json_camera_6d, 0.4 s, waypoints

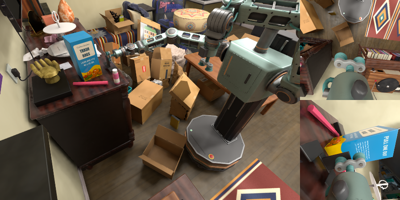R -303 -306 1047, -82 42 -38, -2 -69 -72, 0. L 247 -149 661, 0 70 71, 41 65 -64, 40. Camera 1566, 0 -70 -71
{"right": {"position": [-0.303, -0.306, 1.047], "rotation": [0.565, 0.584, -0.583, -0.024, -0.695, -0.719], "gripper": 0.000}, "left": {"position": [0.247, -0.149, 0.661], "rotation": [0.911, -0.291, 0.292, 0.412, 0.648, -0.641], "gripper": 0.040}}

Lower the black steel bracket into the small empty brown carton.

{"right": {"position": [-0.162, -0.265, 0.995], "rotation": [0.649, 0.587, -0.484, -0.238, -0.447, -0.862], "gripper": 0.000}, "left": {"position": [0.247, -0.148, 0.661], "rotation": [0.911, -0.291, 0.291, 0.412, 0.648, -0.641], "gripper": 0.040}}
